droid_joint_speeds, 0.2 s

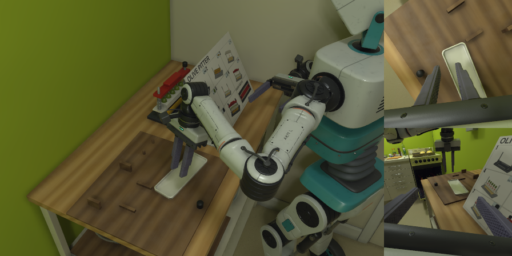R joints 6 1 -29 122 74 -78 143, 275 145 156, -17 97 -16, 97 13 -21, 128. L joints 101 118 -93 126 -103 102 102, 212 560 108, -4 23 -97, 99 10 -2, 33. Torso joints 377. Base. Camera -406 949 885, 63 -44 -64, -56 -83 2

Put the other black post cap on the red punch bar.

[-0.01, 0.00, 0.00, -0.02, 0.00, 0.01, -0.02, 0.00, -0.54, 0.63, 0.15, 0.48, -0.03, -0.25, 0.66, 0.74, 0.007, 0.000, 0.000, 0.00]
